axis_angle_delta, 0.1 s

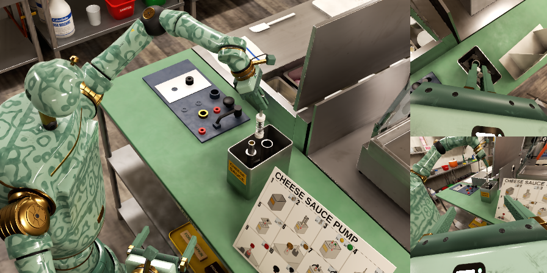R 436 -249 351, 17 97 -19, 98 -16 11, 110. L 618 283 318, 49 -4 -87, -8 -100 0, 9. Base. Camera 641 -960 1450, -11 69 -72, 99 15 -1

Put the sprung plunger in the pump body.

right position: 0.0 0.0 0.0
left position: 0.4 0.0 -0.2; gripper: 0.0
base: 0.0 0.0 0.0
